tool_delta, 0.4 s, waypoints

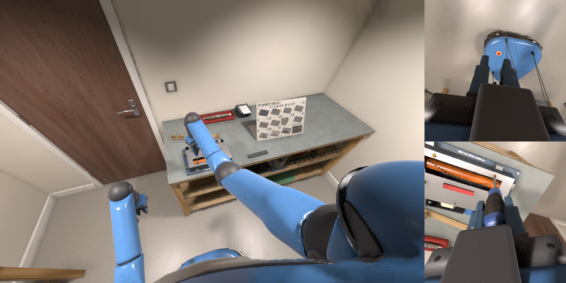R -94 705 553, -1 100 1, -70 0 -71, 30. L -331 762 227, 0 100 0, 96 0 27, 22. Base. Head -16 49. Camera 1766, 0 76 65, 100 0 0

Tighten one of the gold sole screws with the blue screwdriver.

R500500497499500405470 L500500500
